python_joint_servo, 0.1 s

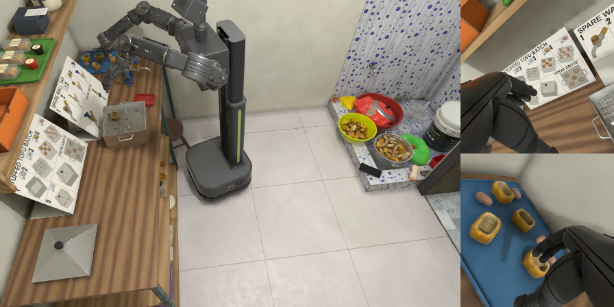R joints 102 69 -128 74 62 -69 104, 492 -610 96, 0 -1 -100, 6 -100 1, 54, tips 12 6 105, 20 73 106, 5 73 106, -8 34 55, -18 33 50. L joints 151 39 -122 108 104 -70 62, 487 141 436, 0 0 -100, -100 0 0, 81, tips 13 10 103, 18 -89 104, 3 -90 105, -11 -90 102, -24 -88 86. Torso joints 741. Base. Camera 476 1242 1266, -25 -55 -80, -91 42 0
right.servo_j([1.773, 1.201, -2.235, 1.289, 1.080, -1.203, 1.819])
right.gripper.move(0.054)
right.move_thumb(0.012, 0.006, 0.105)
right.move_index(0.020, 0.073, 0.106)
right.move_middle(0.005, 0.073, 0.106)
right.move_ring(-0.008, 0.034, 0.055)
right.move_little(-0.018, 0.033, 0.050)
left.servo_j([2.640, 0.677, -2.127, 1.889, 1.809, -1.213, 1.077])
left.gripper.move(0.081)
left.move_thumb(0.013, 0.010, 0.103)
left.move_index(0.018, -0.089, 0.104)
left.move_middle(0.003, -0.090, 0.105)
left.move_ring(-0.011, -0.090, 0.102)
left.move_little(-0.024, -0.088, 0.086)
torso.move(0.741)
base.move(0.000, 0.000, 0.000)

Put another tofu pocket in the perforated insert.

right.servo_j([1.661, 1.171, -2.210, 1.040, 1.182, -1.136, 1.768])
right.move_ring(-0.008, 0.033, 0.055)
right.move_little(-0.017, 0.033, 0.050)
left.servo_j([2.639, 0.678, -2.127, 1.889, 1.809, -1.214, 1.076])
